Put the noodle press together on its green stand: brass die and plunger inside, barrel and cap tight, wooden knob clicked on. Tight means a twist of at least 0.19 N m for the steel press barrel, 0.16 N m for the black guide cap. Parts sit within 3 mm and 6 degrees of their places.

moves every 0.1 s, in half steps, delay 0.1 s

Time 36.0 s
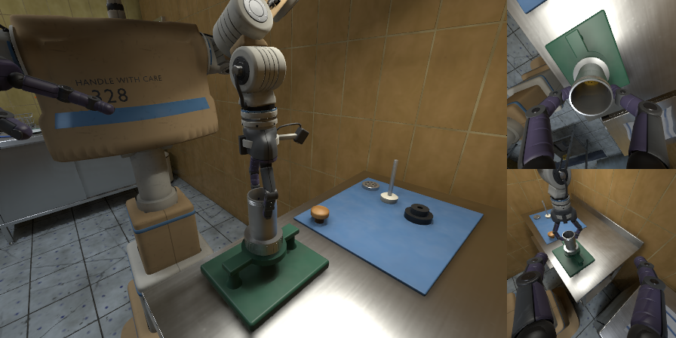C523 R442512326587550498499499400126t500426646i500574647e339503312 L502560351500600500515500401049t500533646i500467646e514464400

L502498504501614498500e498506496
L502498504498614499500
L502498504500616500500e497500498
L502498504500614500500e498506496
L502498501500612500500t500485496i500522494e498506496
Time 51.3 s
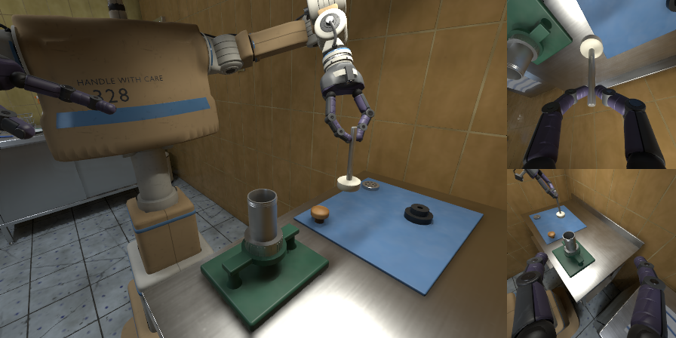C523 R442512326587550498499499400126t500426646i500574647e339503312 L547534370509586449599499516006t500512646i500489646e550474458

L404456465500526500500e486466448
L402456463499526502500
L401458465499526502500
L401462465497526501500
L407472467497524501500
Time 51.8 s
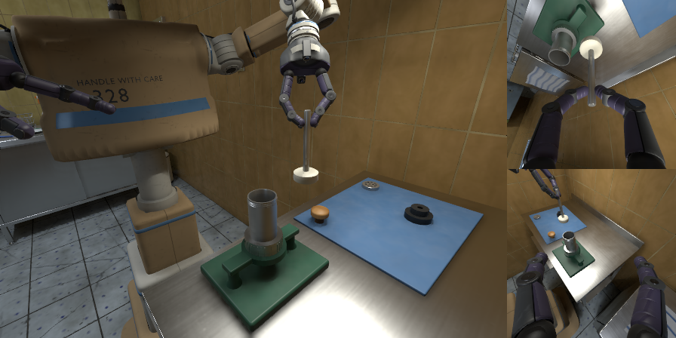C523 R442512326587550498499499400126t500426646i500574647e339503312 L521523360496586449600500492006t500512646i500489646e546464444

L417490470497520501500
L437508476497514501500
L465524487e492508471
L486524496e498510485
L497512501499500502500e500506496
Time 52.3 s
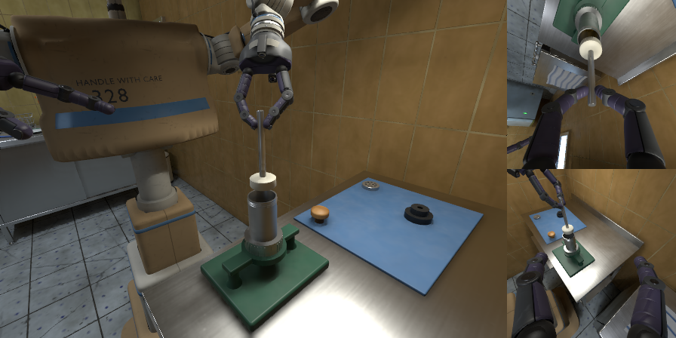C523 R442512326587550498499499400126t500426646i500574647e339503312 L502522352489585449597499477006t500512646i500489646e541462432

hold
hold
L500498504
L500502504
L501510506
